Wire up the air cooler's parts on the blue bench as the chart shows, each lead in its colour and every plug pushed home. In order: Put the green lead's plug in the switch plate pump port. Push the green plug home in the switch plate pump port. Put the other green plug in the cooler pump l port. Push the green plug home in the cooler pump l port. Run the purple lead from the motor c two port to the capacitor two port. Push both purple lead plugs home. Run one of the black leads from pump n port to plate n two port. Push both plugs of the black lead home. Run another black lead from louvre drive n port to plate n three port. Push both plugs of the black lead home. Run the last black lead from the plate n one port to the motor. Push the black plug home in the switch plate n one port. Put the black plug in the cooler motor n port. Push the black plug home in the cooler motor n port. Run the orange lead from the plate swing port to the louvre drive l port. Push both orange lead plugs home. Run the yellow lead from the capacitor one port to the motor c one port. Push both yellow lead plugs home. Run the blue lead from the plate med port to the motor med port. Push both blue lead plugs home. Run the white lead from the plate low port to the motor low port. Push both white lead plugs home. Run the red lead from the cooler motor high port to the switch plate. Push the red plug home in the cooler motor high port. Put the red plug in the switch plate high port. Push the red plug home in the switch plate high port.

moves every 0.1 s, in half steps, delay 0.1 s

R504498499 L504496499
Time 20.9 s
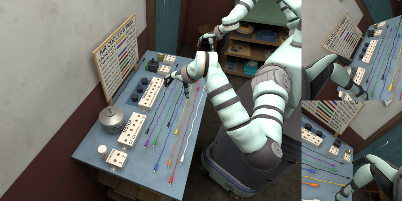C548 R577648487500600500430500571081t513490603i518589604m503590605e648562502 L523626377500600500570500429081t513510603i518411604m503410605e573617305

Lm500501500
Li498500500m500516499
R502496500 Li497500500m500537488
Li496500500m501548468
Li497500500m502537463
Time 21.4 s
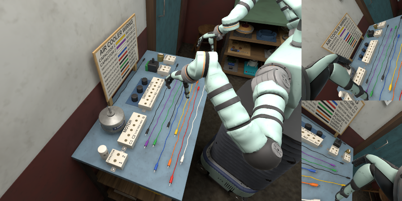C548 R577647487500600500430500571081t513490603i518589604m503590605e648562502 L523626377500600500570500429070t513510603i515411604m504446594e573617305

Li498500500m502518471
Lm501505487
Lm500502494
Lm500500496
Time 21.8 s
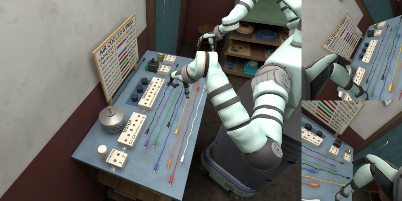C548 R577647487500600500430500571081t513490603i518589604m503590605e648562502 L523626377500600500570500429061t513511603i513411604m505464566e573617305

Rm500499500
Ri498500500m500484499
Ri496500500m500463488
Ri496500500m501452468
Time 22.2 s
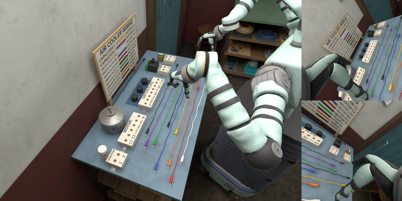C548 R577647487500600500430500571081t513490603i517589604m503581605e648562502 L523626377500600500570500429061t513511603i513411604m505463563e573617305

Ri497500500m502462463
Rm502482471
hold
Rm500498494
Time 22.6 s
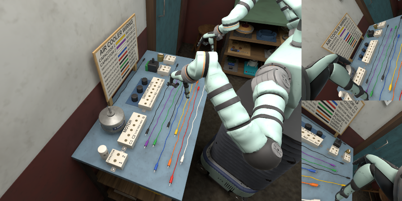C548 R577647487500600500430500571061t513490603i513589604m505537568e648562502 L523626377500600500570500429061t513511603i513411604m505463563e573617305

Rm500500496 Li500501500
Rt500506501i499495501 Lt500494501i500506501
Rt500511501i499489501 Lt500489501i500511501
Rt500512501i500488501 Lt500488501i500514501
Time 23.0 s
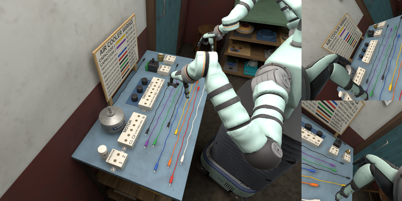C548 R577647487500600500430500571053t513494604i513584605m505537563e648562502 L523626377500600500570500429053t513506604i513417605m505463563e573617305

Rt500513500i500487500 Lt500487500i500514500
Rt500512500i500488500 Lt500488500i500513500
Rt500512500i500488500 Lt500487500i500512500
Rt500513500i500488500 Lt500487500i500512500
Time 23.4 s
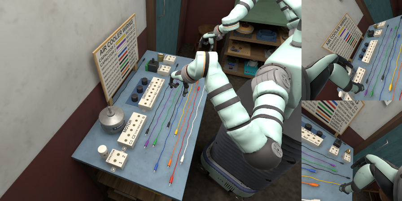C548 R577647487500600500430500571031t513509605i513568605m505537563e648562502 L523626377500600500570500429030t513491605i513434605m505463563e573617305

Rt500511500i500488500 Lt500489500i500510500
Rt500509500i500495500 Lt500491500i500505500
Rt500502500i500495500 Lt500501500
Rt500503500i500498500 Lt501490498i501513497m500500498
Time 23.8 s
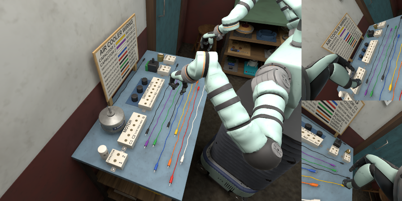C548 R577647487500600500430500571016t513520605i513559605m505537563e648562502 L523626377500600500570500429015t513480605i513442605m505463563e573617305

Rt500503499i500495499 Lt500499500i500501500m500500499
Rt501513496i502486496m500500498 Lt500491498i500507498
Rt500503499i500497499m500500499 Lt499501500i499494501m500500501
Rt500509498i501492498m500500498 Li499496501
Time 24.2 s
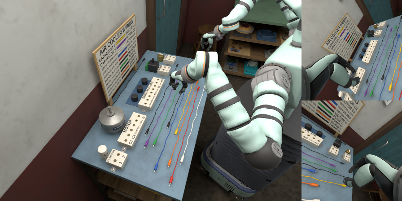C548 R577647487500600500430500571003t513527602i514549603m505537561e648562502 L523626377500600500570500429007t513475603i513448604m505463562e573617305

Rt499495502i499508502m500500501
Lt500502501
hold
hold
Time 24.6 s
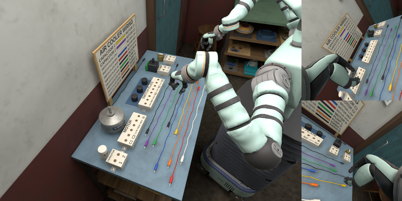C548 R577647487500600500430500571009t513524604i513555605m505537562e648562502 L523626377500600500570500429012t513478604i513444605m505463562e573617305

hold
hold
R506496501 L506494501
R506494501
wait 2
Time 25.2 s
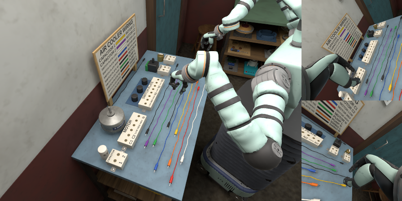C548 R578647487500600500430500571011t512523604i513556605m505537562e649562502 L524626377500600500570500429012t513478605i513444605m505463562e573617305

L502496500
hold
R503502495496500501500
R508510486488504500500
R513522471475508499500e495518515
R515532452458512496500e494526522
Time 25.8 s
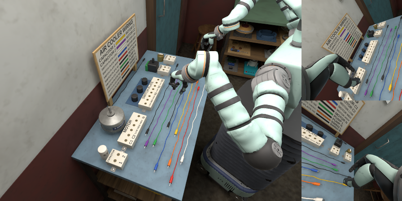C548 R578648485500600496431503572011t512523604i513556605m505537562e649563503 L523626377500600500570500429012t513478605i513444605m505463562e573617305

R518538433444516495500e494538532
R521534419431524493500e496548542
R520526404417532492500e499558549
R518510395404542488500e505572556
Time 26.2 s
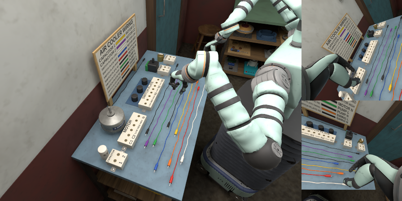C548 R582657467501587450444542572011t512523604i513557605m505537562e647573512 L523626377500600500570500429012t513478605i513444605m505463562e573617305

R510486394393552484500e509582557
R495454403384562482500e515586556
R479424423375572475500e520588551
R461398455366580469500e528598552
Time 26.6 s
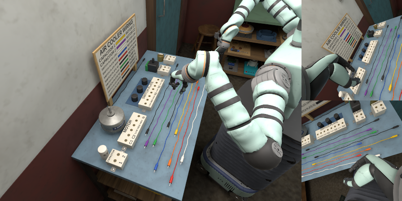C548 R582652445481536409472587540011t512523604i513557605m505537562e649586520 L523626377500600500570500429012t513478605i513444605m505463562e573617305

R445380499358588462500
R438376549353592457500
R440392599346592452500
R451424638342588451500
